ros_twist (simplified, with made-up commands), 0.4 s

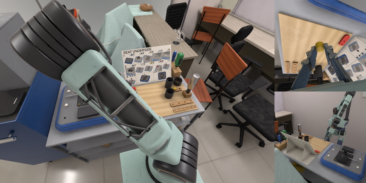R 459 43 135, 24 -36 -90, 84 55 0, 25. Base. Camera -6 117 773, 61 -14 -78, -23 -97 0

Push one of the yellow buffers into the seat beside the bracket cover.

twist: {linear: {x: -0.036, y: 0.228, z: -0.013}, angular: {x: 0.01, y: 0.01, z: 0.32}}
gripper: {position: 0.017}
cmd_vel: {linear: {x: 0.000, y: 0.000}, angular: {z: 0.000}}
